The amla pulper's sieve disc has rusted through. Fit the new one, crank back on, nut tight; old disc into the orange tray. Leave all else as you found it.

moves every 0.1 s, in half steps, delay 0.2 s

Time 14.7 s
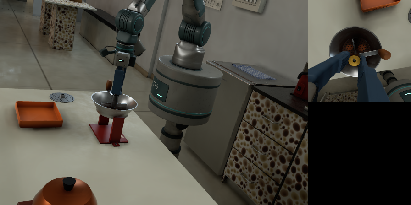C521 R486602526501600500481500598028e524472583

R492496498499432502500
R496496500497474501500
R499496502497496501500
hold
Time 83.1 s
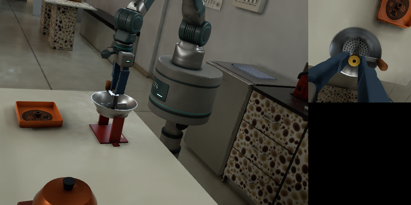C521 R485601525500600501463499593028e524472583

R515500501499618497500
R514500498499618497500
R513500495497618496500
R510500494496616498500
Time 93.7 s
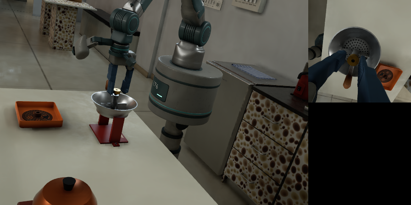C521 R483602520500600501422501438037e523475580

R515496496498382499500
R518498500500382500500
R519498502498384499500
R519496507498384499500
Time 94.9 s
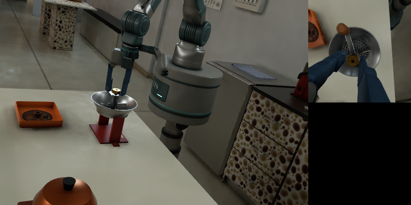C521 R490602523500600500599500515037e527471582

R491498518500384500500
R487498514500382500500
R484498510500382500500
R483498508499382502500
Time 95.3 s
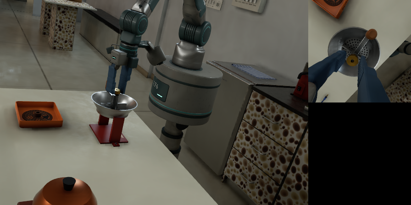C521 R488602526500600500552500585037e526471584

R484496501499382502500
R486496498501390503500
R492498498501432503500
R499498502500476500500
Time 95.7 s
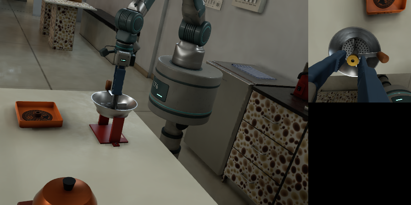C521 R485602526500600500469501595037e524471584

R501496503
hold
hold
R501498503499500502500
R501498503499500502463
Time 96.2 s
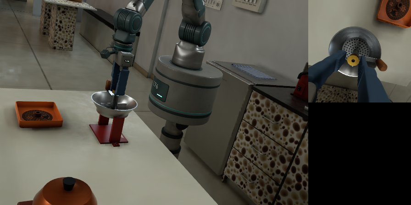C521 R485602526501600500459500591037e524472584

R501496503500500500500
hold
hold
hold
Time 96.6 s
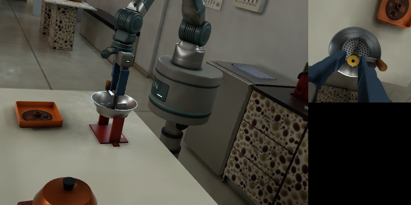C521 R485602526500600500459500591030e524472583

hold
R504498506500526500500
R508498506500572500500
R513498506500606500500
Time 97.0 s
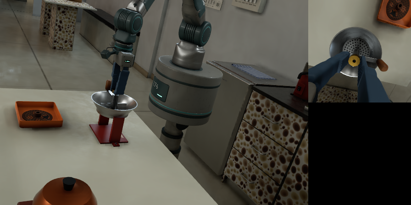C521 R485602525500600500466500594028e524472583

R514498502500618500500
R515498501499620497500
R512498497499618497500
R511498496498618499500
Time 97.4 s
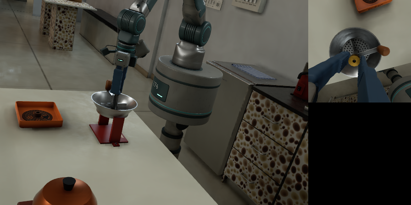C521 R487602525499600501536500593028e526471583

R510498494498618499500
R506498492498618499500
R504498491498618499500
R500498491498618499500
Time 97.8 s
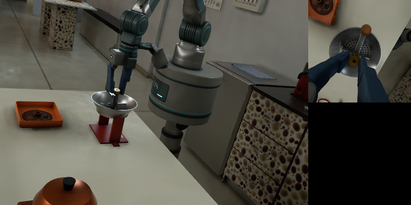C521 R490602523499600501597500522028e527472582

R498498490497618501500
R494498493497618501500
R492498494497618501500
R489498495499618502500
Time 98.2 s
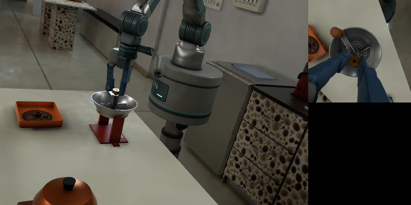C521 R489602520500600501580500440028e526473580

R487498498500618500500
R487498500499618502500
R487498505499618502500
R488498507499616502500
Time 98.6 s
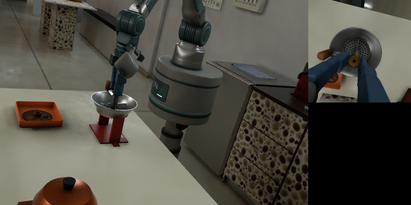C521 R487602519501600501516501401028e524475579

R489498510502616501500
R490498513500618500500
R490498515500618500500
R494498517502618501500
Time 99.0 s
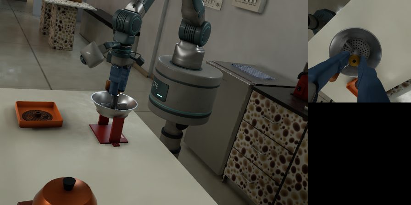C521 R484602519501600500435500424028e523475580

R499498517503616499500
R499498515503590499500
R502498510503544499500
hold
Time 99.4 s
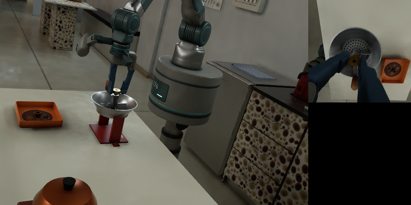C521 R483602522500600499400500500028e523474582

hold
R501498503500500500510
R501498503500500500509
hold
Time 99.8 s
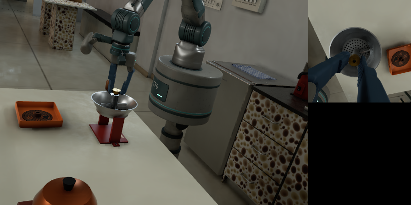C521 R483602522500600500401500510028e523474582

hold
R501496503
hold
R499496502500492500500
R498496495500452500500
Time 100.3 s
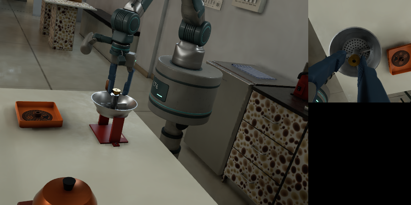C521 R483602523500600500401500510037e523474582

R498498490500408500500
R502498486500386500500
R508496488498382499500
R511496490498382499500
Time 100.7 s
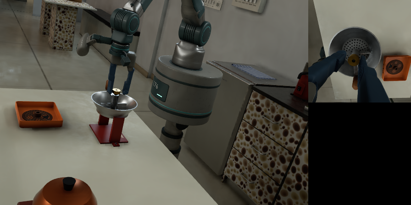C521 R482602520500600501410501456037e523475580

R514496493497382501500
R518498495497384501500
R518498500500384500500
R518498504500382500500
